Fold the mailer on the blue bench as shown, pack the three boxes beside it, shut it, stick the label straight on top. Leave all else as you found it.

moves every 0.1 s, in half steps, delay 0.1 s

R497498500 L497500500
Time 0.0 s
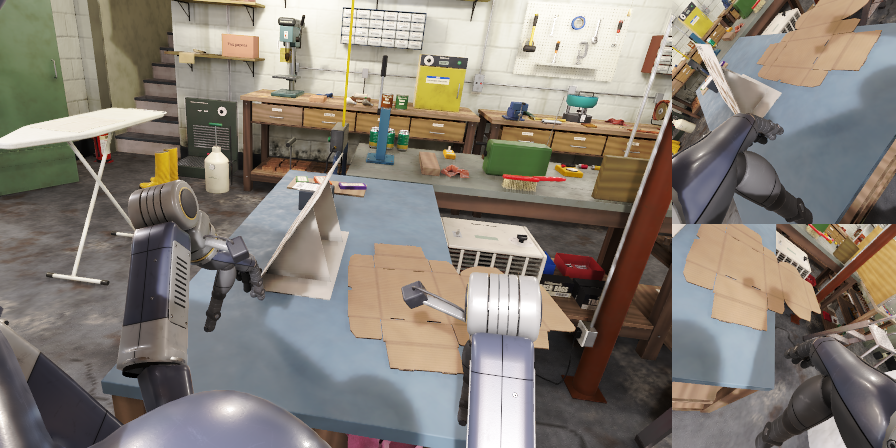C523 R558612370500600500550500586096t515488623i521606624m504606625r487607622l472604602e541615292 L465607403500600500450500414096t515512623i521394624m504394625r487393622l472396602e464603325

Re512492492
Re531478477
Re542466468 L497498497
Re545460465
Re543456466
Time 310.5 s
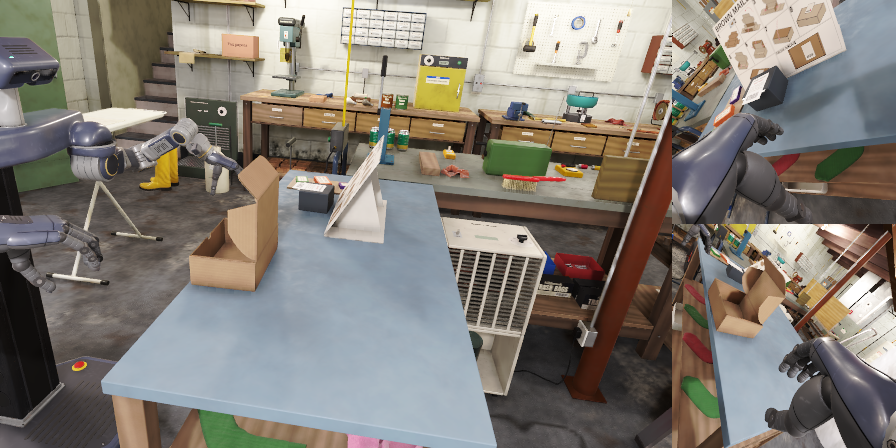C523 R399594400527593525565464567050t515514624i521579625m504580625r487580621l473582609e324613385 L417623605512599501406511468096t515511623i521395624m504395625r487394622l472396603e328610634

R493506481499496501500 L516488603500492506500e493488502
R492504482500496503500 L516488603500490506500e503484503
R492506482 L517490604500490506500e507480504
R492506482499498501500 L519490602499490507500e516478503
R493504481500496503500 L517490598500488508500e524476503
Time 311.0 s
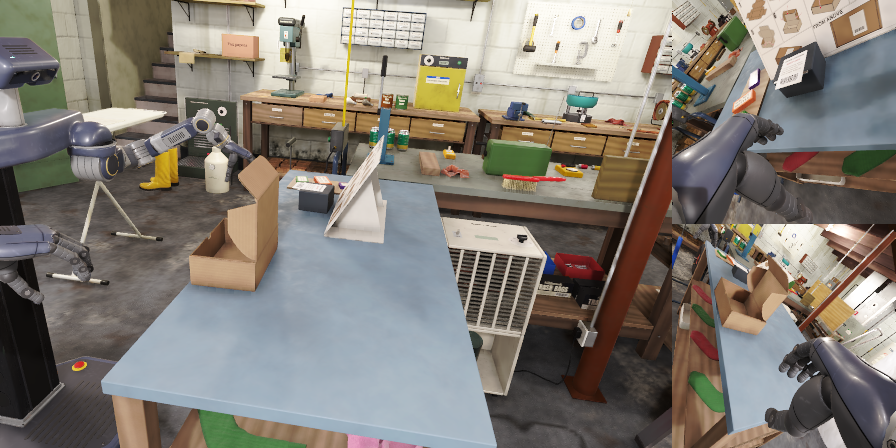C523 R397596395525594525564465569050t515514624i521579625m504580625r487580621l473582609e323612384 L422620634506600500408505460096t515511623i521395624m504395625r487394622l472396603e326608635

R495504485e493486496 L513492584500488508500e524476503
R495504490500498500500e488488495 L509496565500490506500e523480502
R495500493 L503496535
L499498510
hold
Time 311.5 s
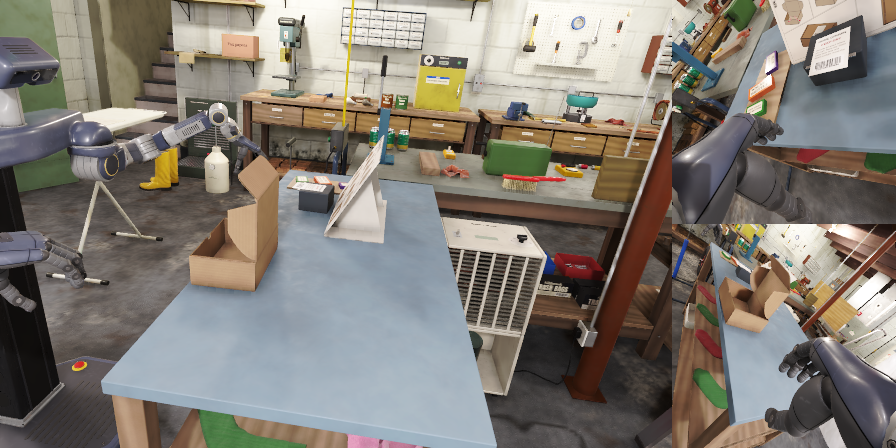C523 R396596392523594526562465570050t515514624i521579625m504580625r487580621l473582609e322609384 L425618651500600500411500453096t515511623i521395624m504395625r487394622l472396603e331602635

L499500499500500500500
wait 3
R496498499 L496498502
R494498497 L494498500
hold
L497498500
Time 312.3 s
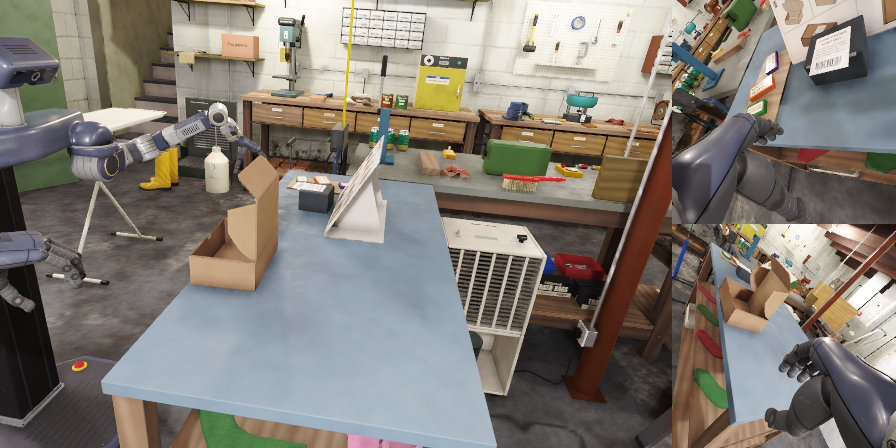C523 R396596391523594526562466570050t515514624i521579625m504580625r487580621l473582609e322609384 L425619651500600500411500454096t515511623i521395624m504395625r487394622l472396603e331602635

hold
hold
R497496500 L499494499
R497486500e500484500 L499484499e501484501
R499470501e500470500 L499470501e500468500
R497458500e503458500 L499458501e501458501
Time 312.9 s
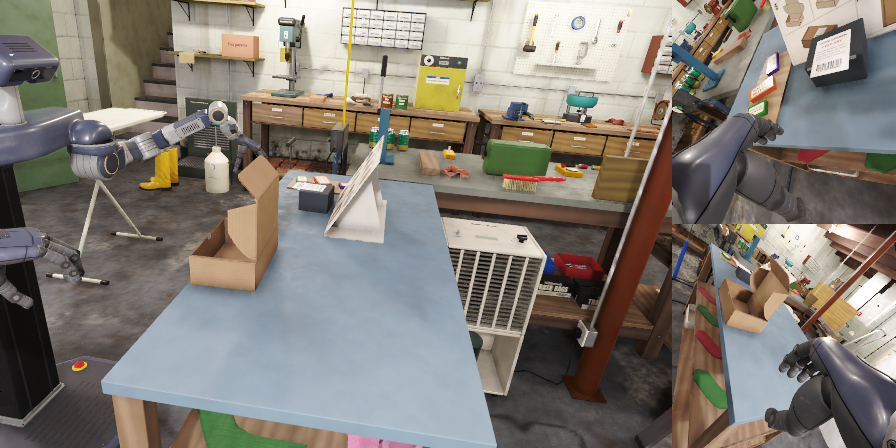C523 R396594391523594526562465570050t515514624i521579625m504580625r487580621l473582609e322608384 L425616651500600500411500454096t515511623i521395624m504395625r487394622l472396603e331601635

R497450500e506452500 L497450500e504454501
R499446499e504450498 L497446500e504452498
R499456499e503458500 L497456500e503460500
R499464501e500464500 L499464499e503464500
R499464501e500464500 L499464499e503464500
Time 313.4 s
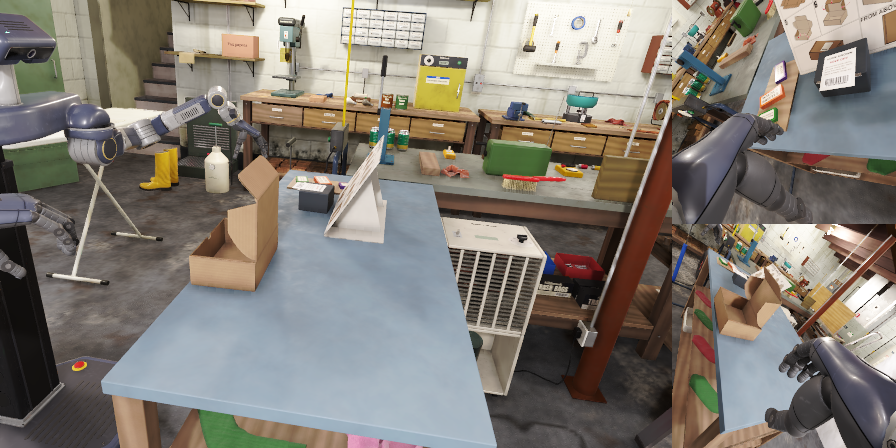C523 R396581391523594526562466570050t515514624i521579625m504580625r487580621l473582609e322596383 L425603651500600500411500453096t515511623i521395624m504395625r487394622l472396603e332589635

R497464500e501464501 L497462500e503462500
R497460500e501460501 L497460500e500460500
R497456500e500456500 L497456500e500456500
R497460500e500458500 L499460501e500458500
R499472499e499468501 L499472501e500466500
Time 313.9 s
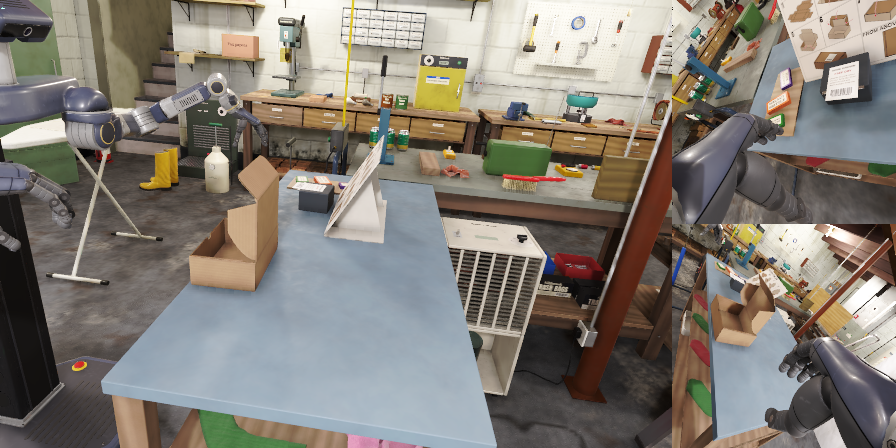C523 R396570391523594526562465570050t515514624i521579625m504580625r487580621l473582609e322585383 L425592651500600500411500454096t515511623i521395624m504395625r487394622l472396603e331578635

R499488499 L497488500
hold
hold
hold
hold
L502502491500508500500
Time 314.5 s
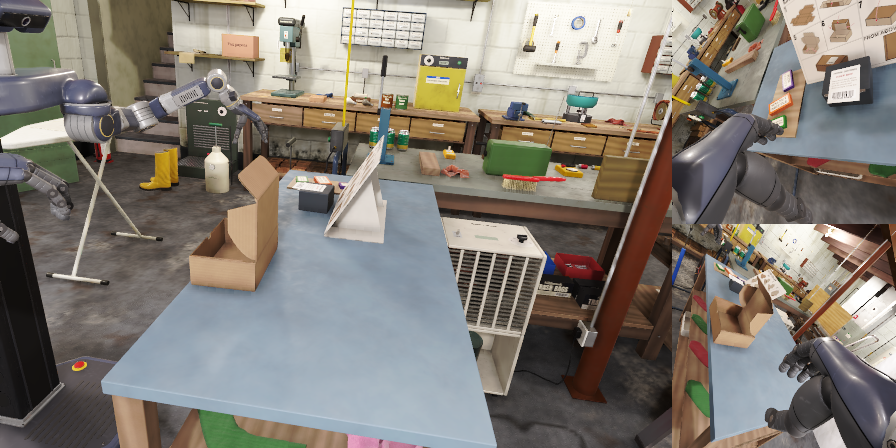C523 R396568391523594526563466570050t515514624i521579625m504580625r487580621l473582609e322581384 L425590651500600500411500453096t515511623i521395624m504395625r487394622l472396603e331574635

L509506481500518500500
L514512472500528500500
L515514468500534500500
L516514464500536500500
L516516464499536499500
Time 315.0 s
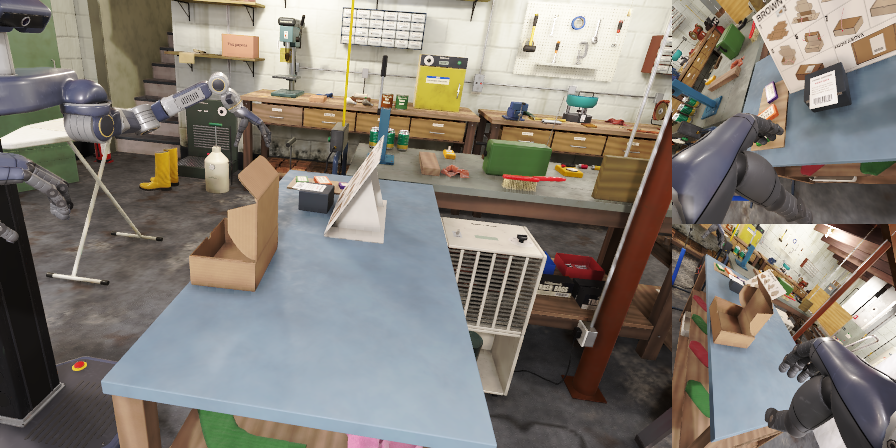C523 R396568391523594526563465570050t515514624i521579625m504580625r487580621l473582609e322581384 L428592645500600500404500472096t515511623i521395624m504395625r487394622l472396603e333576635

R497498500 L515516465499534499500e514512496
L515516465500534500500e518504498
L516516464500536500500
L517516466500536500500
L517514466500536500500
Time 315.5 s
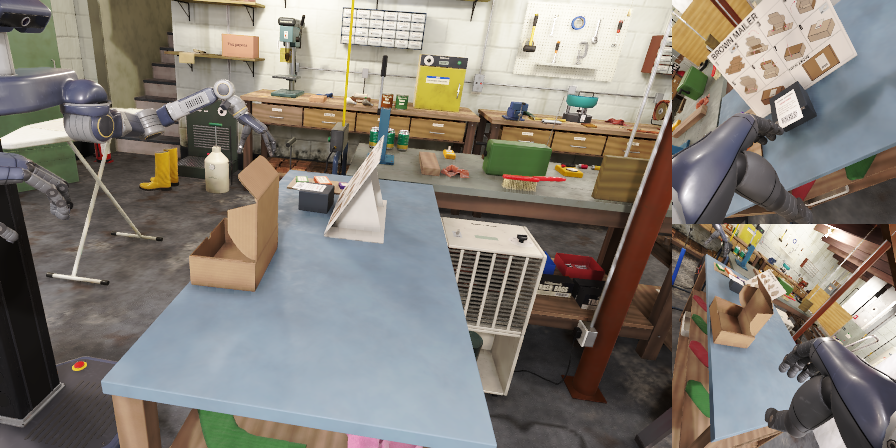C523 R396568391523594526563465570050t515514624i521579625m504580625r487580621l473582609e322581384 L433597635500600500400500506096t515511623i521395624m504395625r487394622l472396603e338580634

L515514465500536500500
L516516464499534499500
L518516465499534499500
L517516466500536500500
L515514465500536500500e532496491
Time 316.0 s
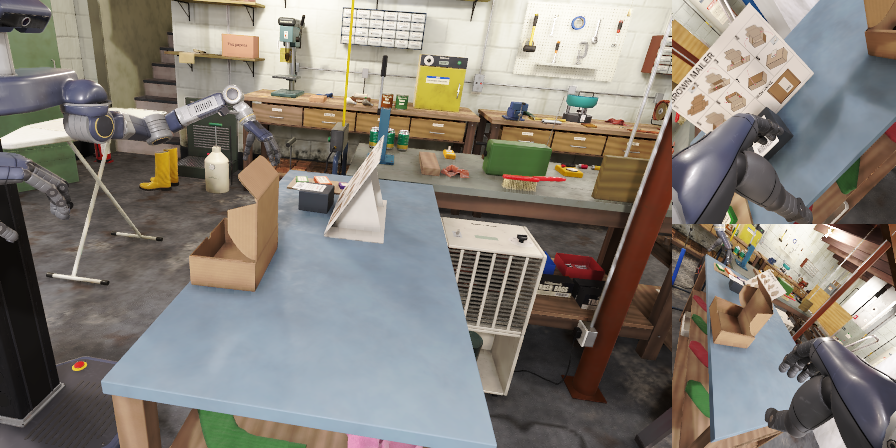C523 R396568391523594526562465570050t515514624i521579625m504580625r487580621l473582609e322581384 L438602626500600500408500539096t515511623i521395624m504395625r487394622l472396603e346583632

L515516465500536500500
L515516465500534500500
L516516464500534500500
L518514465500536500500
L517516466500536500500
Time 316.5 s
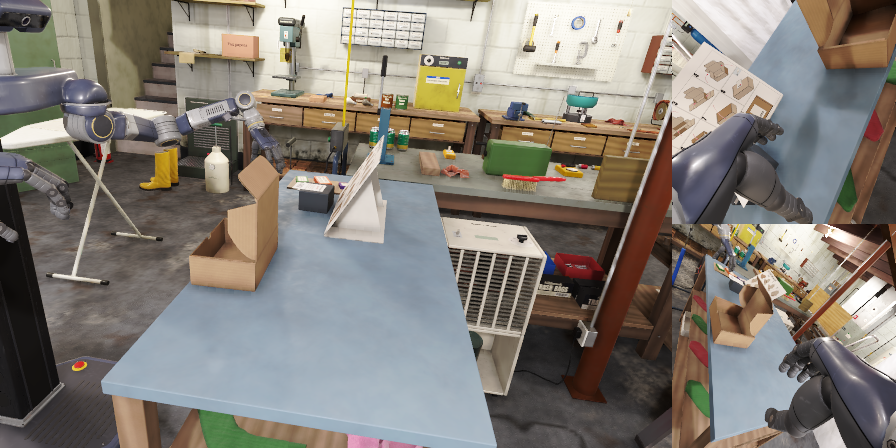C523 R396568391523594526562465570050t515514624i521579625m504580625r487580621l473582609e321581384 L443607616500600500427500568096t515511623i521395624m504395625r487394622l472396603e355583628

L517514466500534500500
L513512471500528500500
L509508478500522500500
L504504490500512500500
hold
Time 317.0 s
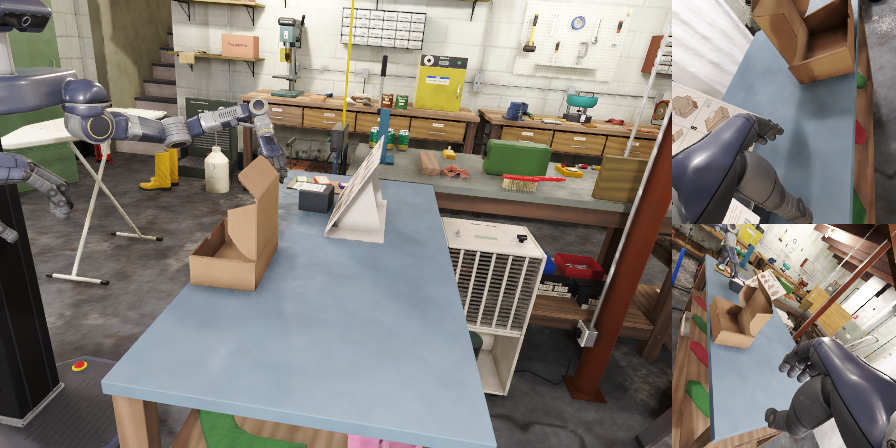C523 R396568391523594526563465570050t515514624i521579625m504580625r487580621l473582609e321581384 L447611607500600500450500587096t515511623i521395624m504395625r487394622l472396603e365582623

L497498500
hold
hold
B500504499
B500510497
B500517495
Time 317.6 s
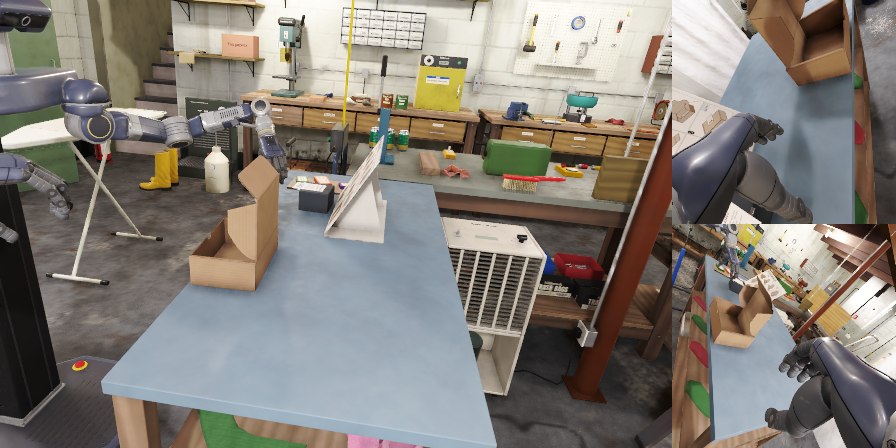C523 R396568391523594526563465570050t515514624i521579625m504580625r487580621l473582609e321581384 L448611607500600501452499587096t515511623i521395624m504395625r487394622l472396603e366582623

B501524493
B501532491
B501538489
B502543487
B502548485
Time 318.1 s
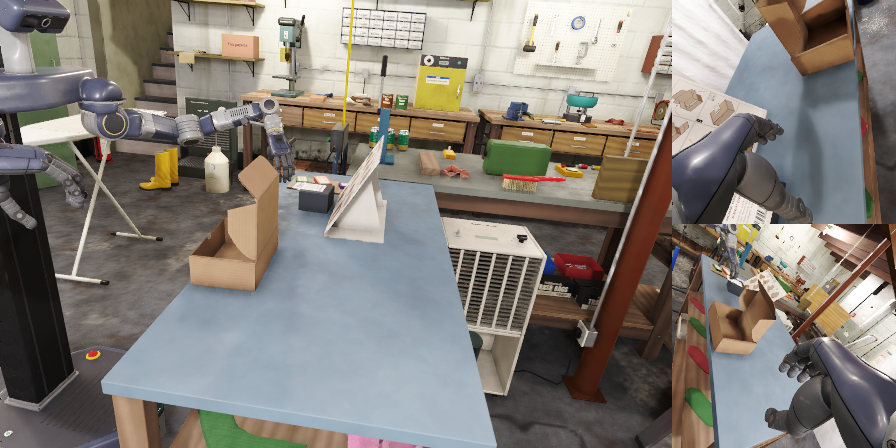C523 R395568405524594525565465568050t515514624i521579625m504580625r487580621l473582609e320581398 L454611619500600501454499589096t515511623i521395624m504395625r487394622l472396603e372582636

B502553484
B502558483
B503562482
B503565481
B503567480
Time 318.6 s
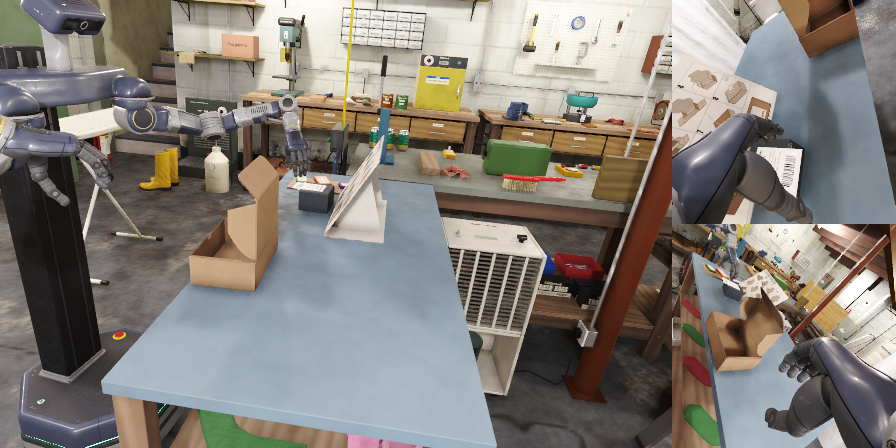C523 R394568430526594523569465563050t515514624i521579625m504580625r487580621l473582609e319581427 L467611639500600501461499592096t515511623i521395624m504395625r487394622l472396603e386582661

B503568479
B503570479
B503570479
B503570479
B503569479
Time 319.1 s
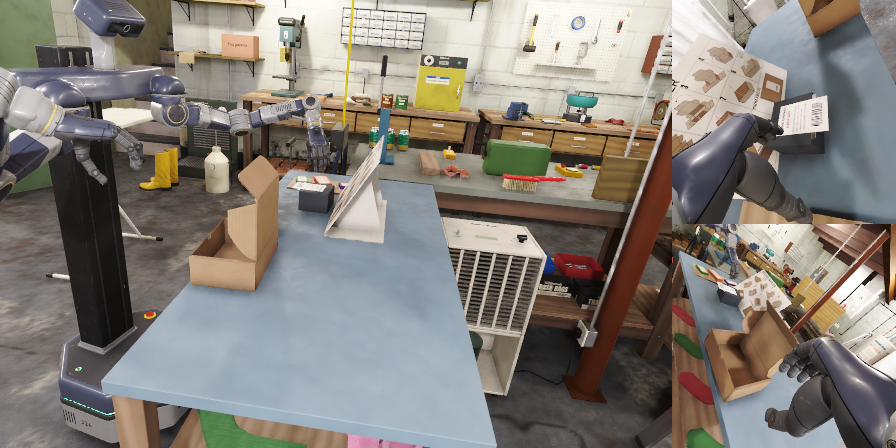C523 R395568461527594521574465557050t515514624i521579625m504580625r487580621l473582609e320581463 L486611663500600500468499595096t515511623i521395624m504395625r487394622l472396603e406582691

B503567480
B503564481
B503561482
B503557483
B502553484
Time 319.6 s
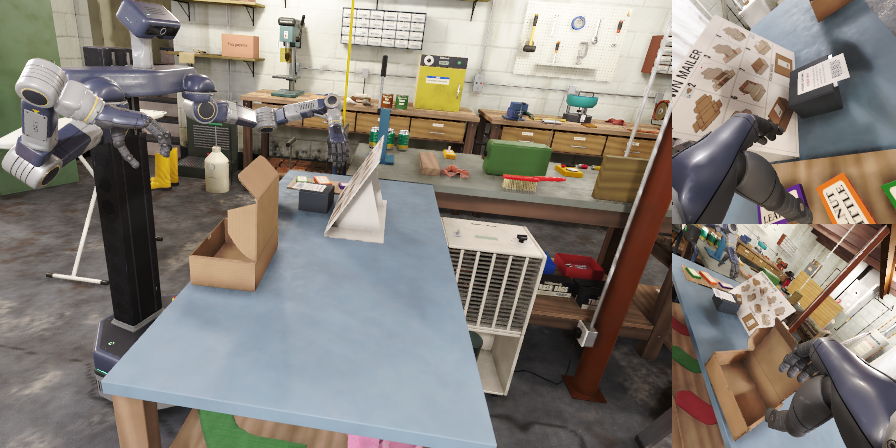C523 R399568489529594519578466552050t515514624i521579625m504580625r487580621l473582609e325581498 L504611684500600500475500597096t515511623i521395624m504395625r487394622l472396603e427582718

B502548486
B501543487
B501537489
B501530491
B501523493
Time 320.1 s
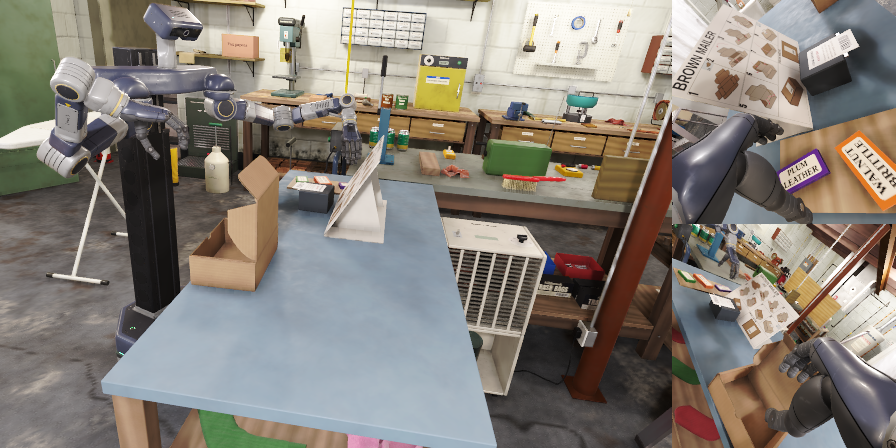C523 R403567508530594517581466548050t515514624i521579625m504580625r487580621l473582609e329581522 L518611698500600500480500598096t515511623i521395624m504395625r487394622l472396603e443582736

B501517495
B500510497
hold
hold
hold
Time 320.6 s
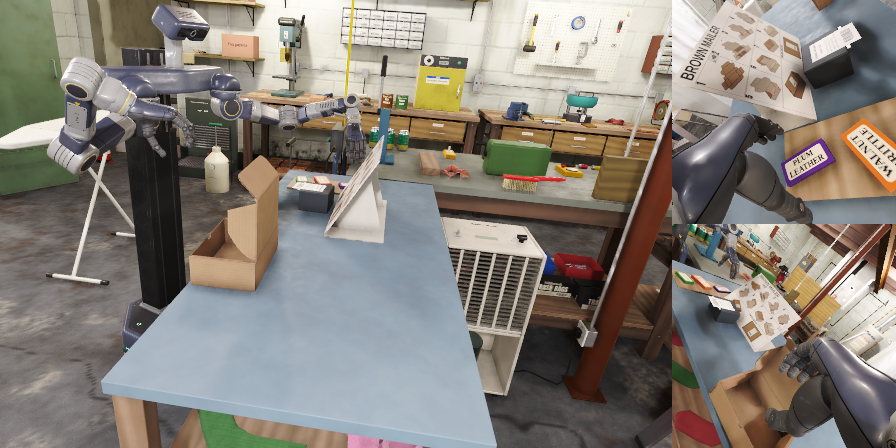C523 R404568513530594517582466547050t515514624i521579625m504580625r487580621l473582609e330581529 L521611701500600500482500598096t515511623i521395624m504395625r487394622l472396603e449582742

hold
hold
hold
hold
hold
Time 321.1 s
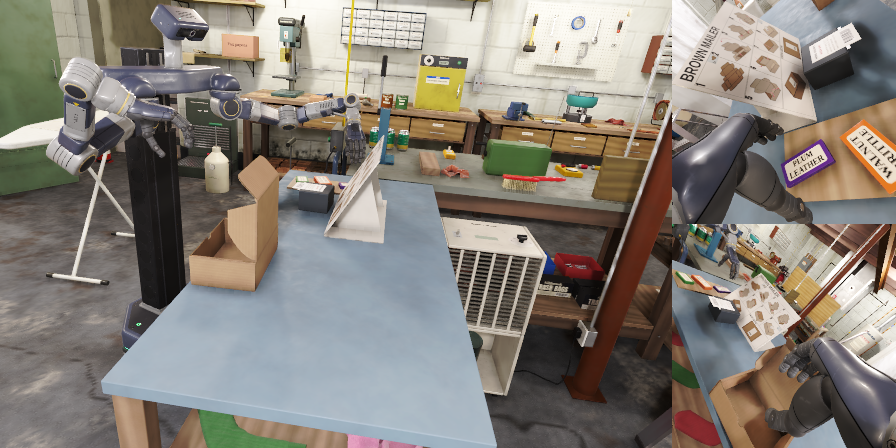C523 R403568513530594517581466547050t515514624i521579625m504580625r487580621l473582609e330581529 L521611701500600501482499598096t515511623i521395624m504395625r487394622l472396603e448582742

L502514491
L508534483
L511552475
L514560469500502500500
L513552474
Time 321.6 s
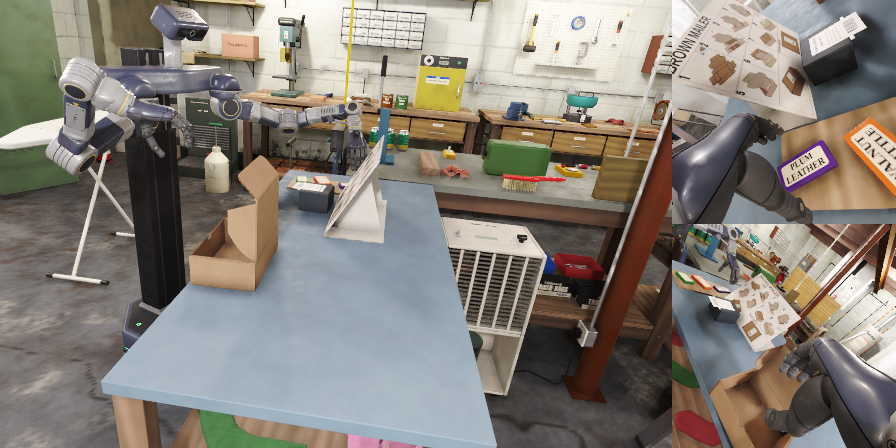C523 R403568513530594517581465547050t515514624i521579625m504580625r487580621l473582609e330581529 L523620696499600500482499598096t515511623i521395624m504395625r487394622l472396603e449586739

L509538481
L502522491
L498506496499500499500
hold
hold
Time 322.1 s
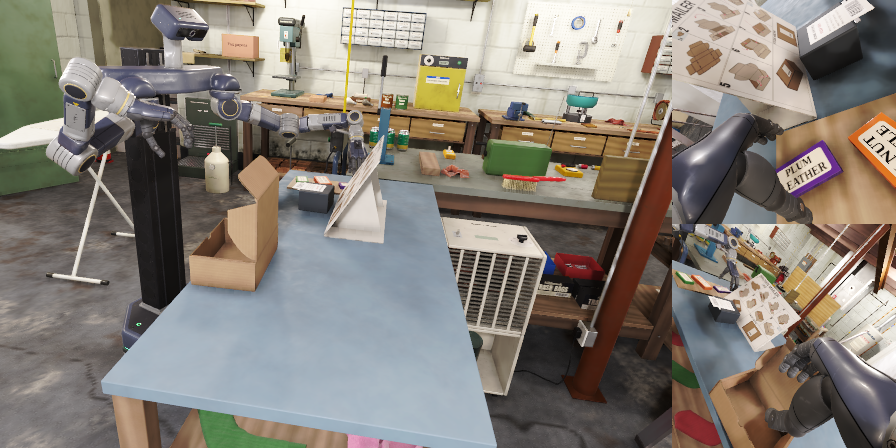C523 R403568513530594517581465547050t515514624i521579625m504580625r487580621l473582609e330581529 L525627692500600500482500598096t515511623i521395624m504395625r487394622l472396603e451590735

L497516503t500493501i500507501m500505500r500504500l500503502
L496532502t500485501i500514501m500513500r500512500l500509505e496512499
L496540502i500514500r500512500e496512499
L497540500t499489500i500511500m500512500r500512500l500509504
L497534500t499489500i500511500m500512500r500512500l500508503
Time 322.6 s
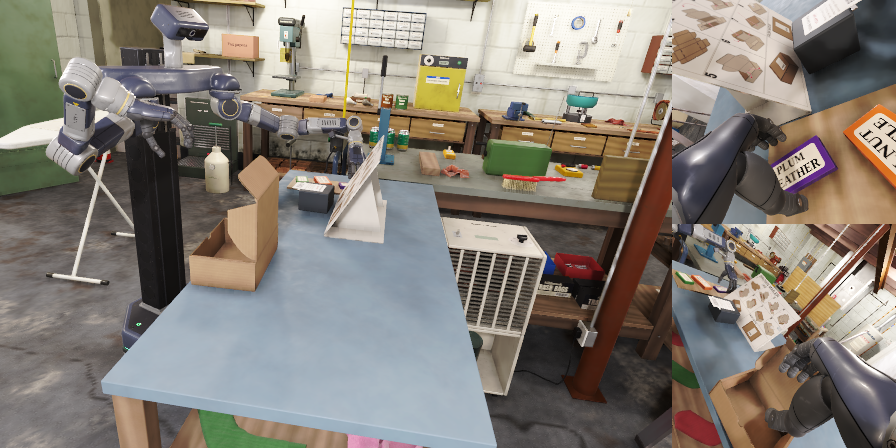C523 R403568513530594517581465547050t515514624i521579625m504580625r487580621l473582609e330580529 L525634693500600500482500598074t516497625i521409625m504407625r487406622l472405607e450592735

L497522500t500487500i500513500m500512500r500512500l500509502
L499510501t500488500i500511500m500512500r500512500l501514501
Lt500495500i500502500r500508500l500509500
Li500501500m501500500r500506500l500506500
Lt501492499i500504500m500499500r500503500
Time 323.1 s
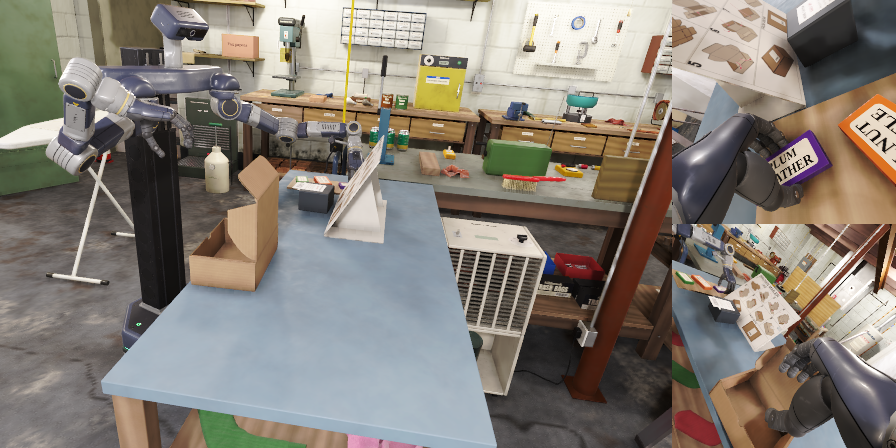C523 R403568512530594517581465547050t515514624i521579625m504580625r487580621l473582609e330580529 L525638692500600500482500598049t515486625i521421626m504422625r487422622l472421609e449594735

Lt501487498i500507499m500500499r500502500l500501500
Li500506499m500502499
Lt500486498i500510499m500505500l500504500
Lm500505500r500503499
hold
